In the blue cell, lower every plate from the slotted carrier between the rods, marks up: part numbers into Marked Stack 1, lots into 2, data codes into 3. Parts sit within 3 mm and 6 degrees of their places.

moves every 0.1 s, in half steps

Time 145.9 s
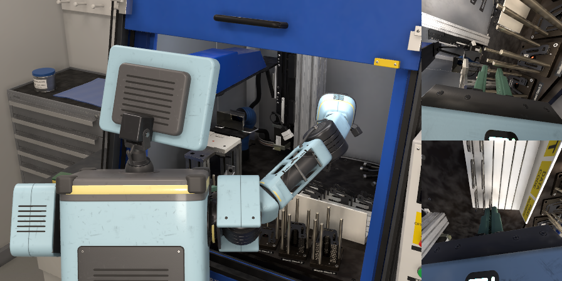C524 R578728704489599512474509404002e566674622 L494732666556531577492595468019e396750644

R375466539528446523500 L498406514479508496500
R368470529526446523500 L496424521468512492500
R363472518526448523500e514508487 L493436527460514489500
R359474509528448523500e515510489 L491442528456514489500
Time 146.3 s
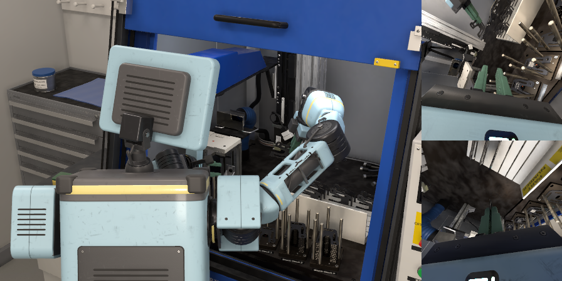C524 R549721709467592522510527404002e567673620 L493716671564545562493584446019e399742648

R363478498528448523500 L493444527454516490500
R363478487526448523500 L494444525454516490500
R368482476526450523500 L494452520460514489500
R371484466525450522500 L496464515470510492500
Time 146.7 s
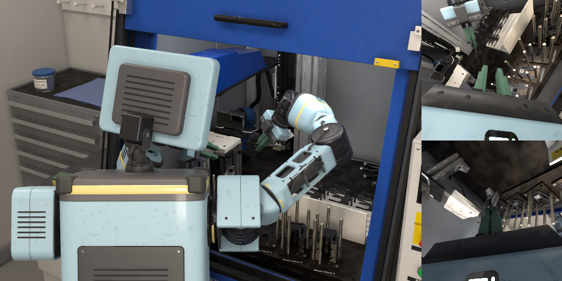C524 R520717706444580522538548421002e569674618 L492706676574556538491564423019e403735651

R375484456522452521500 L498480510483506497500
R381484450522454521500 L499490503
R405488455519462518500
R432492465513472514500 L500500500
